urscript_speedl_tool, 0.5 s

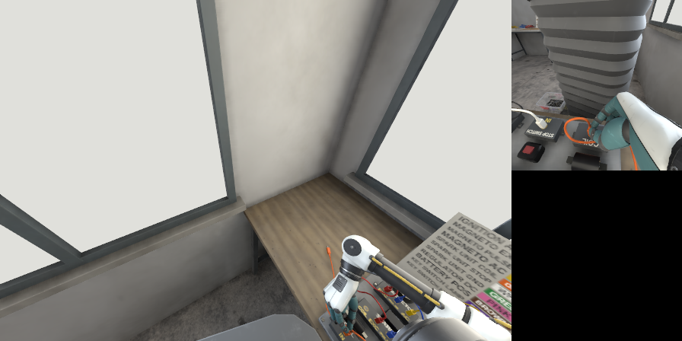R 266 664 95, 22 79 -57, -93 -1 -37, 0, tips 15 40 123, 17 53 124, 6 44 68, -10 41 61, -21 40 55. Base. Camera 737, 0 63 77, 100 0 0

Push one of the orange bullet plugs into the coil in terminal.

speedl(in_tool([0.001, 0.003, -0.004, 0.00, 0.00, 0.00]), a=5)
rq_move(254)
set_thumb([0.000, 0.000, 0.000])
set_index([0.000, 0.000, 0.000])
set_middle([0.000, -0.001, 0.002])
set_ring([0.000, 0.000, 0.002])
set_little([0.000, 0.000, 0.000])
set_base([0.000, 0.000, 0.000])
